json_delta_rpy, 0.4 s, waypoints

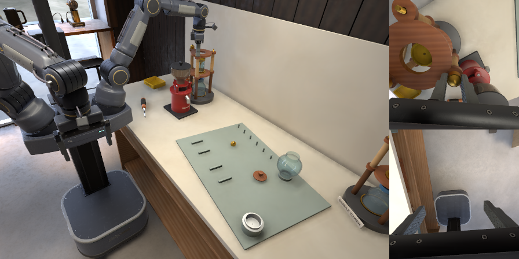R 511 -57 318, 0 0 -100, 0 -100 0, 110. L 42 706 329, 0 -1 -100, 84 -54 0, 25. Base. Camera 1094 -131 781, -62 50 -60, 60 80 4

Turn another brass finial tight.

{"right": {"position": {"x": 0.2, "y": 0.0, "z": -0.1}}, "left": {"position": {"x": 1.2, "y": 1.4, "z": 0.0}, "rotation": {"roll": 0.1, "pitch": -0.3, "yaw": -50.6}, "grip": 0.00}, "base": {"forward": 0.0, "left": 0.1, "turn_left": 0.0}}
